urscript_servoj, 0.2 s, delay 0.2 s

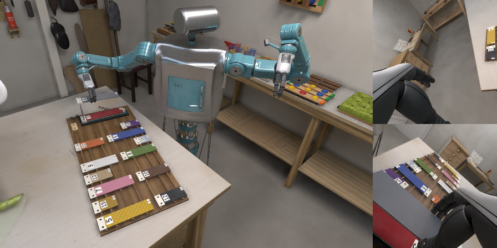R joints -40 39 73 110 97 -98 -63, 190 -530 160, 0 0 -100, 75 66 0, 52, tips 15 12 125, 22 79 126, 4 79 125. L joints -8 87 72 123 100 -108 32, 314 411 450, 0 0 -100, -100 0 0, 96, tips 15 12 123, 21 -106 124, 4 -106 125. Torso joints 320. Base. Camera 1329 229 937, -79 -14 -59, -22 97 5
servoj([-0.6901, 0.6786, 1.2760, 1.9211, 1.7000, -1.7085, -1.1044]) # right
rq_move(117) # right
set_thumb([0.015, 0.012, 0.125]) # right
set_index([0.022, 0.079, 0.126]) # right
set_middle([0.004, 0.079, 0.125]) # right
servoj([-0.1347, 1.5267, 1.2496, 2.1426, 1.7467, -1.8804, 0.5627]) # left
rq_move(0) # left
set_thumb([0.015, 0.012, 0.123]) # left
set_index([0.021, -0.106, 0.124]) # left
set_middle([0.004, -0.106, 0.125]) # left
set_torso([0.320])
set_base([0.000, 0.000, 0.0000])

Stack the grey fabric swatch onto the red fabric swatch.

servoj([-0.6768, 0.6469, 1.2127, 1.9015, 1.6555, -1.6696, -1.1554]) # right
rq_move(155) # right
set_thumb([0.017, 0.040, 0.119]) # right
set_index([0.021, 0.060, 0.122]) # right
set_middle([0.004, 0.069, 0.123]) # right
